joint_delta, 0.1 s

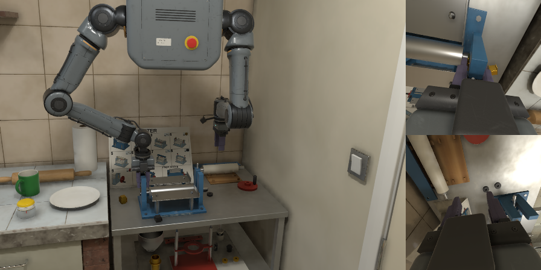R joints -21 1 -2 111 13 -90 71, 306 -252 205, 0 0 -100, -99 -13 0, 56. L joints -9 36 -68 103 -12 -66 -89, 96 119 103, -1 0 -100, -13 99 0, 27. Torso joints 763. Base. Camera -1345 80 761, 95 -14 -29, -14 -99 4

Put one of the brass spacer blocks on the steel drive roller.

L500501500501500500500521 B500500500
